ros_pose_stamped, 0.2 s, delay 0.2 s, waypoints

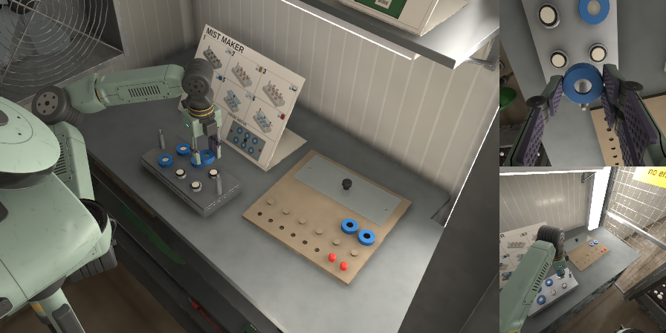R 621 47 153, 1 0 -100, 99 -15 1, 42. Camera 33 -721 1074, 49 50 -71, 71 -70 0
pose: {position: {x: 0.6212, y: 0.0471, z: 0.1526}, orientation: {x: 0.759, y: 0.652, z: 0.003, w: 0.004}}
gripper: {position: 0.0424}

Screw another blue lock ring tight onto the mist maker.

pose: {position: {x: 0.5829, y: 0.1209, z: 0.0986}, orientation: {x: 0.627, y: 0.779, z: 0.003, w: -0.001}}
gripper: {position: 0.0368}
